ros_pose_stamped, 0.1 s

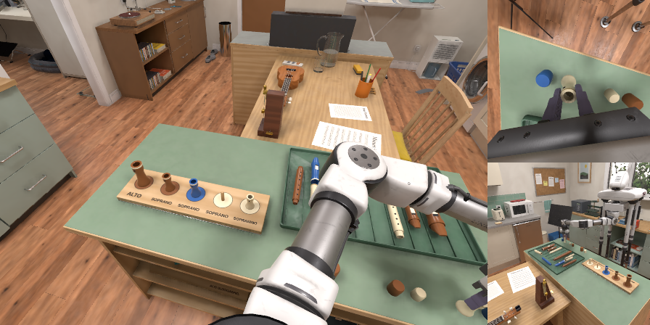R 452 -513 54, 0 0 -100, -30 96 0, 25. Base. Camera 252 4 646, 72 3 -69, 5 -100 0
pose: {position: {x: 0.4515, y: -0.5128, z: 0.0535}, orientation: {x: 0.150, y: -0.989, z: -0.001, w: 0.002}}
gripper: {position: 0.0253}
base: {forward: 0.0000, left: 0.0000, turn_left: 0.000}

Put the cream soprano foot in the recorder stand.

pose: {position: {x: 0.4515, y: -0.5123, z: 0.0675}, orientation: {x: 0.150, y: -0.989, z: -0.001, w: 0.002}}
gripper: {position: 0.0003}
